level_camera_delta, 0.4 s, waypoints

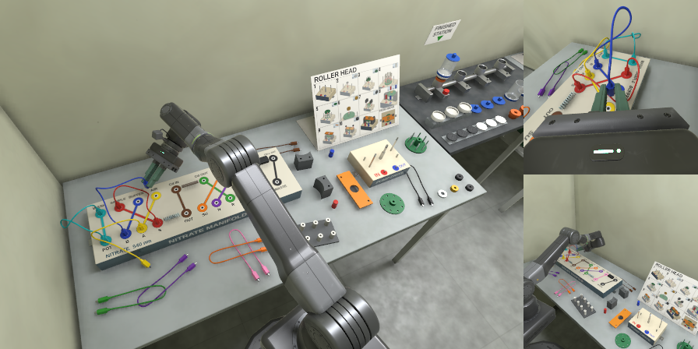R -325 882 620, -52 46 -72, -81 2 59, 14. Base. Camera 1009, 4 80 60, 100 -5 0

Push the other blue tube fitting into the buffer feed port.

R465534475500499503486 B500500500
